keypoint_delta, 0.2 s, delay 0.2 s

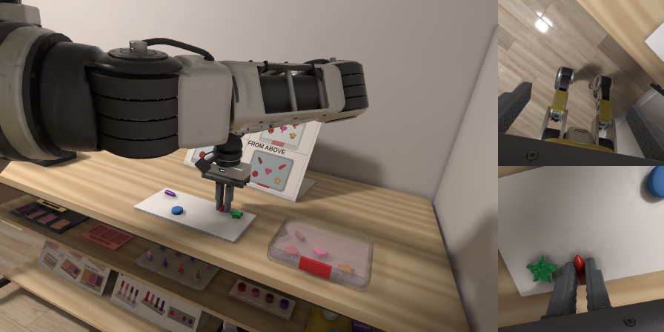R -28 382 682, 0 100 0, -92 0 39, 11. L -421 93 564, 0 100 0, 100 0 8, 110. Base. Camera 403, 4 36 93, 100 -10 0

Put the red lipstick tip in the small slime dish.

R504484498489500505510500496
